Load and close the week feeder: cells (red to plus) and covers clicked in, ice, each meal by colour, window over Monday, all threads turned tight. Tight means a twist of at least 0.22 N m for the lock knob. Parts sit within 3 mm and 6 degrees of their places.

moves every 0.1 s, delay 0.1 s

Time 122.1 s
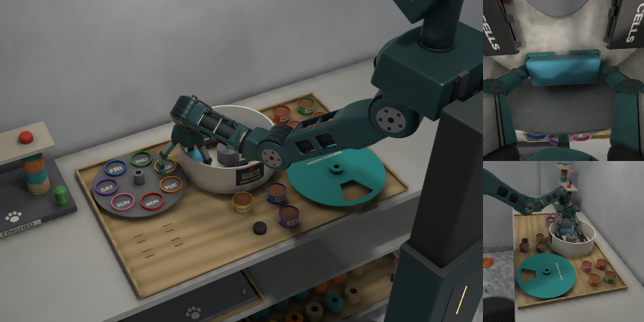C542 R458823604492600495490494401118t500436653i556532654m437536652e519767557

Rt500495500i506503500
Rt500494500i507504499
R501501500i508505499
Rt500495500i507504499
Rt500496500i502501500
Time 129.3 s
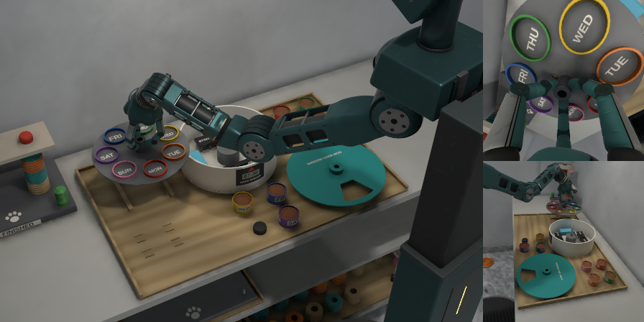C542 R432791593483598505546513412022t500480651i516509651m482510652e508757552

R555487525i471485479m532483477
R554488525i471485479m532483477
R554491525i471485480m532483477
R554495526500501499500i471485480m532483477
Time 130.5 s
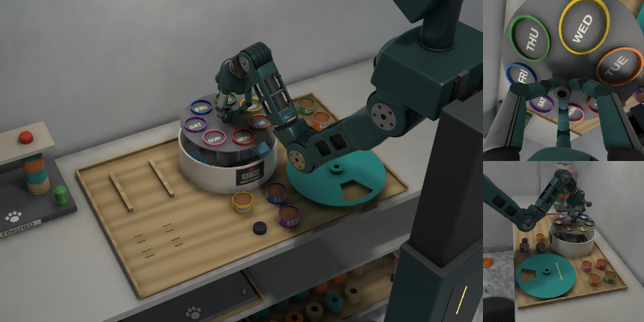C542 R487788618484599505545512411022t500480651i516509651m482510652e539778565

R500502500i470487480m533484477
Ri470487480m533484477
R501499500i470487480m533484477
Ri470487480m533484477
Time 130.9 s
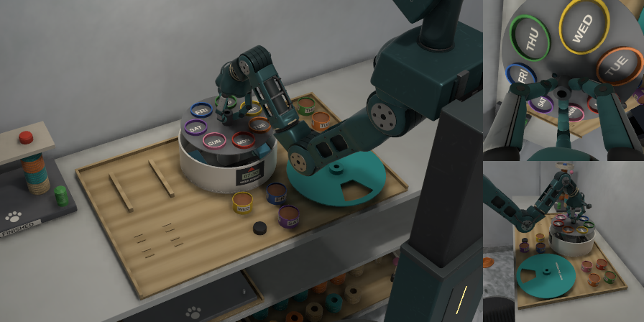C542 R487789618484599505545512411022t500480651i516509651m482510652e539779564

R500499500i470487480m533484477
Ri470487480m533484476
Ri470487480m533484476
Ri470487480m533484476
Ri470487480m533484476
R500498499i470488480m533484476
Ri470488480m533484476
Ri470488480m533484476
Ri470488480m534484476
Ri470488480m534484476
R500501500500502500500i470488480m534484476
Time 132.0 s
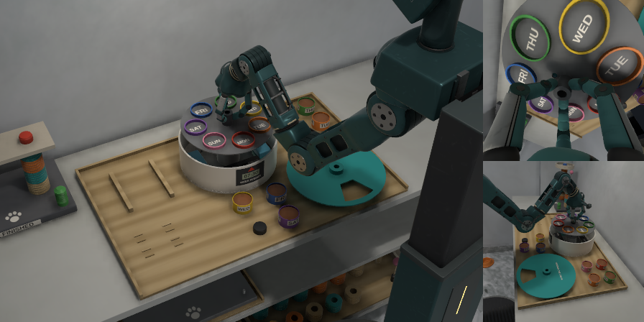C542 R487789618484599505545512411022t500480651i516509651m483510652e539779564

R500504500500503499500i470488480m534484476
R501507500500503499500i470488480m534484476
R501508500i470488480m534484476
R500512500i470488480m534484476
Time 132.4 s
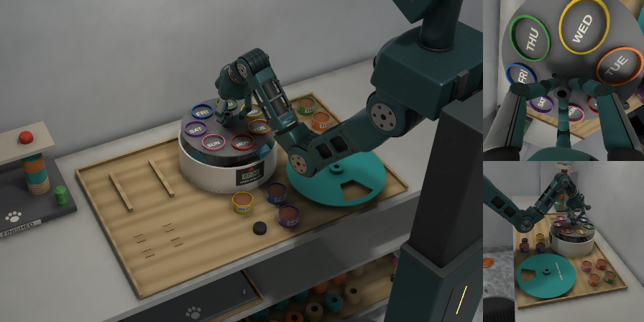C542 R487792618485599505542511410022t500480651i516509651m483510652e539779564

R500519500t500524487i470488481m534484476
R501524499i470488481m534484476
R501526499i470488481m534484476
R500523500i469488481m534484476
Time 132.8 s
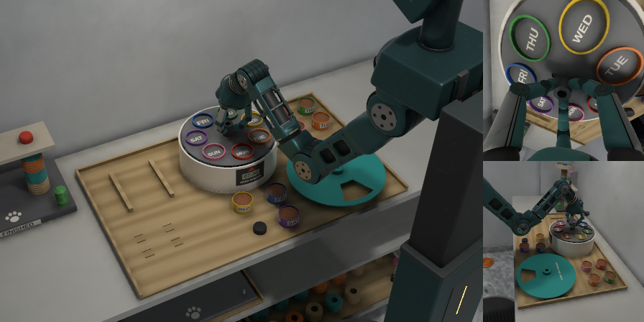C542 R487801618485599505542511410022t500480651i516509651m483510652e542782561

R500519500i469488481m534484476
R500515500i469488480m534484475
R500511500i469488480m534484476
R500506500i469488480m534485476
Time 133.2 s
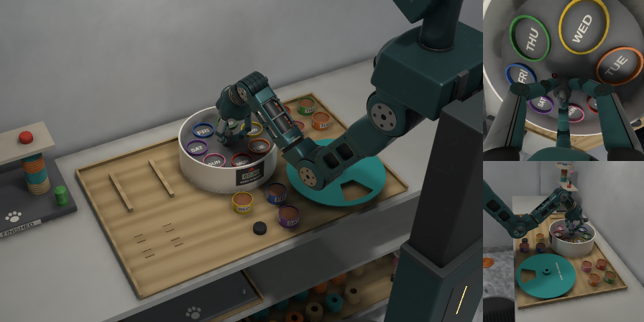C542 R487809618485599505542511410022t500480651i516509652m483510652e544785558

Ri469489480m534485476
R500499499i469489480m535484475
Ri469489480m535484475
Ri469489480m535485475
R500500500t500512494i483494492m519492490
Rt500501500i499500500m501500500
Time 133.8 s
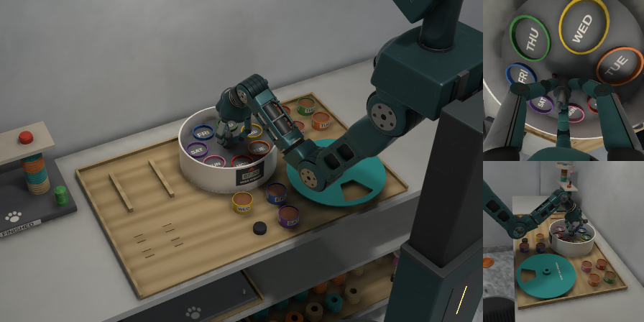C542 R487810618485599505542511410023t500480651i516509652m483510652e545785557

R500499500t500499500i501500500m499500500
R500499500t500499500i501501500m499501500
R500499500t500499499i501501499m499501499
Rt500498499i502501499m499501499
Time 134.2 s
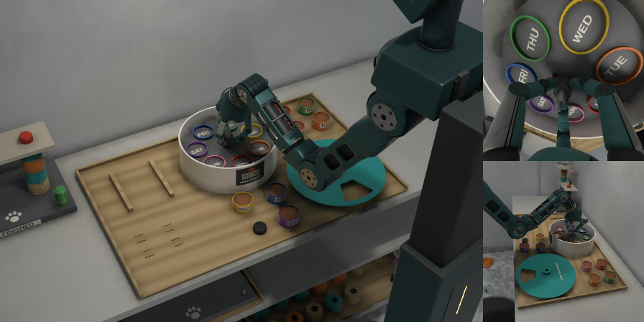C542 R487810618485599505542511410028t500478652i518510652m480512652e545785557

R500494500t500491500i509505500m493504500
R500486499t500485501i514508501m488507501
R501474501t500483501i516509501m485509501
R503461503500501500500
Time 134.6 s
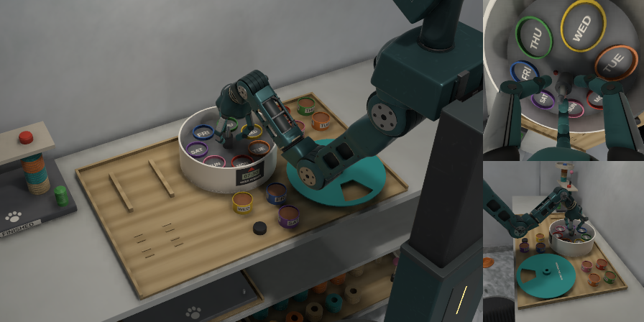C542 R487806618485599505542511410049t500466652i528516652m472516652e544785558

R508460508499502500500
R515471514499503499500
R524487523499505499500
R533499533498508499500
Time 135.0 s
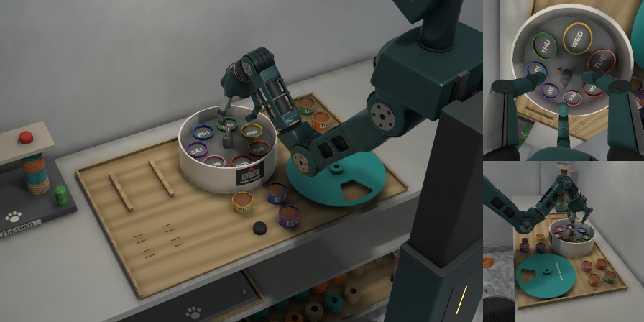C542 R494791624485599505537511408068t500458652i536521653m464521653e542779566

R539507539497509499500
R542511542498509499500
R543513542498509498500
R541514541498510498500
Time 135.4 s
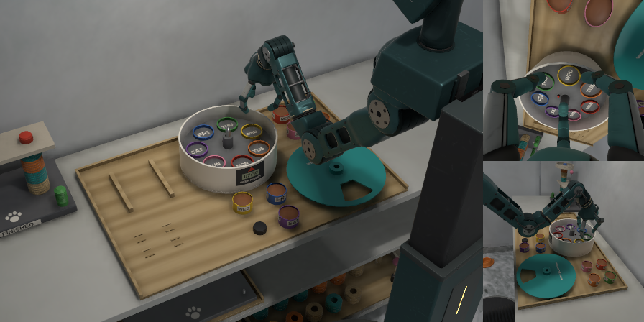C542 R510795639487599503526507404068t500458652i536521653m464521653e547778573

R541516541499510499500
R541520540499509499500
R540522540499509498500
R539524539499509498500
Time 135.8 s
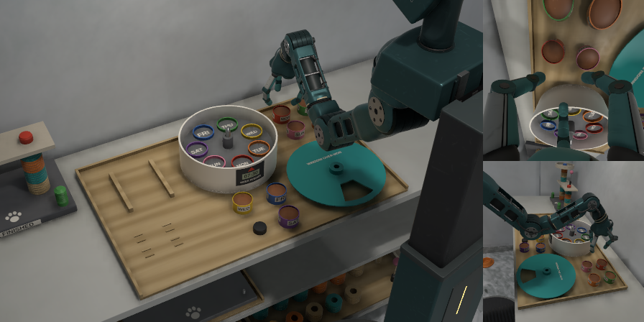C542 R528803657490599502512503401068t500458652i536521653m464521653e555774581

R538524538499509498500
R536524536499508498500
R530519530500507499500
R520513520500505499500
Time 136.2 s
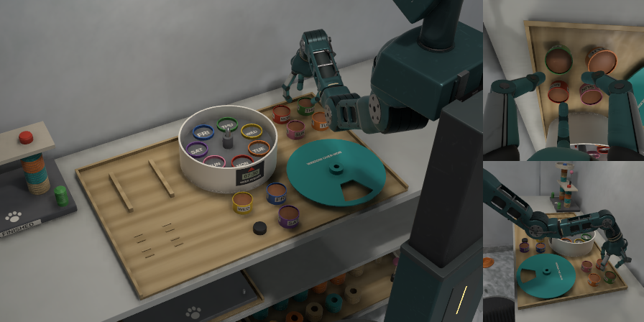C542 R546814674492600500498500400068t500458652i536521653m464521653e563765592

R511508511
R504505504
R500503501
R499502500
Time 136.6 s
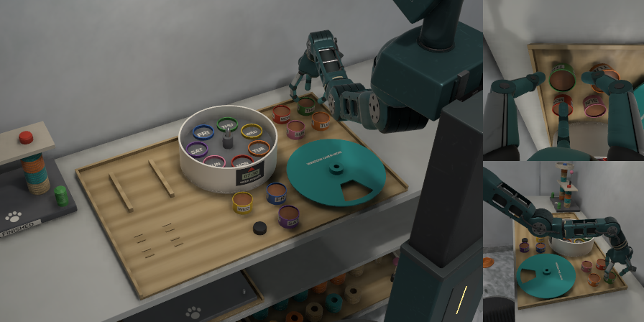C542 R549817677493600500496500400068t500458652i536521653m464521653e564762594

hold
hold
hold
R498508500500501500500t500503500i497498500m503498500
R497515500t500505500i495497500m505497500
